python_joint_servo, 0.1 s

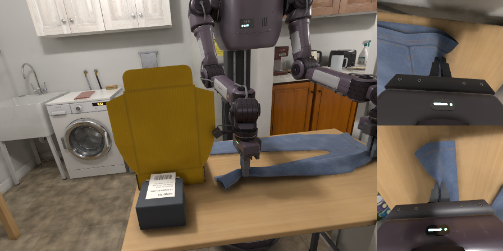R joints 19 -4 -6 65 21 -84 77, 545 -182 41, 0 0 -100, -100 1 0, 4. L joints 14 1 8 71 8 -85 74, 516 292 30, -1 0 -100, 100 -1 -1, 6. Torso joints 882. Base. Camera 1115 -391 436, -93 7 -35, 10 99 -8
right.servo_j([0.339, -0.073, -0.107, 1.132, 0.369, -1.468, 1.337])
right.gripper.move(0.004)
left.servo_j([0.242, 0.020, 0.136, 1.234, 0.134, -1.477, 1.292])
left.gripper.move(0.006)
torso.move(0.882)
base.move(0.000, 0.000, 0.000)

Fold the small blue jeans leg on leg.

right.servo_j([0.280, -0.040, -0.157, 1.287, 0.406, -1.573, 1.336])
right.gripper.move(0.000)
left.servo_j([0.198, 0.023, 0.130, 1.344, 0.145, -1.545, 1.287])
left.gripper.move(0.000)
